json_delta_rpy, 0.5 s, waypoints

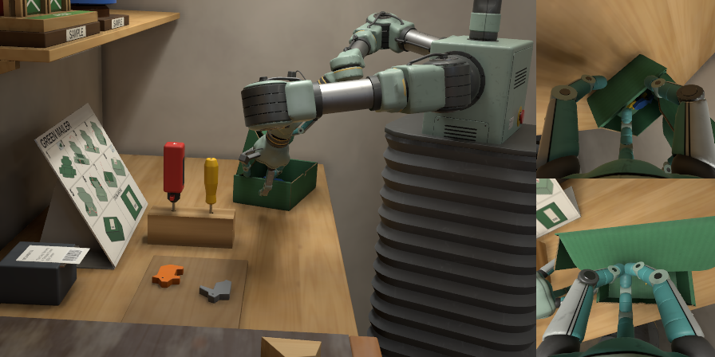R 529 -26 1054, 65 22 -73, -25 -84 -48, 0, tips 0 -9 147, 7 1 146, -6 4 146. L 514 107 945, 44 -34 -83, 89 23 38, 61, tips 0 38 147, 33 -19 147, -34 -18 146. Base. Camera -313 1636 1438, 45 -85 -27, -88 -48 5

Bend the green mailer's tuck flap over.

{"right": {"position": {"x": -2.5, "y": -0.1, "z": 39.3}, "rotation": {"roll": -1.0, "pitch": 3.1, "yaw": 0.7}, "thumb": {"thumb_x": 0.0, "thumb_y": 3.0, "thumb_z": -2.0}, "index": {"index_x": -4.6, "index_y": -1.5, "index_z": -2.2}, "middle": {"middle_x": 4.2, "middle_y": -1.2, "middle_z": -2.3}}, "left": {"position": {"x": -0.8, "y": 1.9, "z": -2.4}, "rotation": {"roll": 1.7, "pitch": 0.5, "yaw": 0.2}, "grip": 0.44, "thumb": {"thumb_x": 0.0, "thumb_y": 0.1, "thumb_z": 0.0}, "index": {"index_x": 0.1, "index_y": -0.2, "index_z": 0.0}, "middle": {"middle_x": 10.1, "middle_y": -14.4, "middle_z": 0.9}}}
